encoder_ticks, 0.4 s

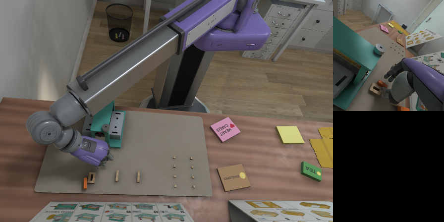R joints 57 79 316 27 -105 -128, 485 -544 52, -5 1 -100, 29 96 0, 23, tips 15 29 122, 24 66 123, 6 66 122, -8 32 78, -18 32 70. Torso joints 697. Base. Camera 800 -519 766, -53 27 -81, 23 96 18
2696,2952,316,2351,848,592,23,15,29,122,24,66,123,6,66,122,-8,32,78,-18,32,70,697,0,0,2048

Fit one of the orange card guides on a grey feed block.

2697,2941,320,2350,858,586,22,15,29,122,24,66,123,6,66,122,-8,31,78,-18,32,71,697,0,0,2048
